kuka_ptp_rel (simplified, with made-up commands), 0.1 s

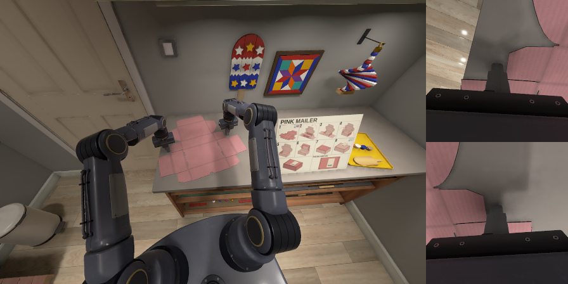R joints 8 62 -6 52 -16 63 -7, 636 -317 12, 0 0 -100, 4 -100 0, 0. L joints -11 67 2 58 -24 62 27, 618 75 12, 0 0 -100, 4 -100 0, 0. Torso joints 491. Base. Head -18 50. Camera 46 -24 701, 61 -20 -77, -31 -95 0

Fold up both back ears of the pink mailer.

R: PTP_REL {A1 -0.62, A2 -0.11, A3 -0.06, A4 0.41, A5 0.00, A6 -0.09, A7 0.62}
L: PTP_REL {A1 -0.63, A2 0.45, A3 0.03, A4 -0.73, A5 0.13, A6 0.46, A7 0.44}
